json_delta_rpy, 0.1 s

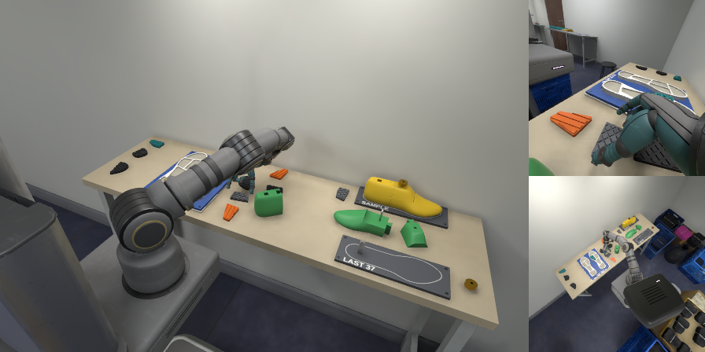R 459 2 39, -56 -5 -82, -9 100 0, 49, tips 13 -2 105, 13 81 105, 5 37 62. Base. Camera -260 -422 662, 75 35 -57, 43 -90 1

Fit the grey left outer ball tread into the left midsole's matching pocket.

{"arm": {"position": {"x": -1.0, "y": -0.2, "z": -9.0}, "grip": 0.53}}
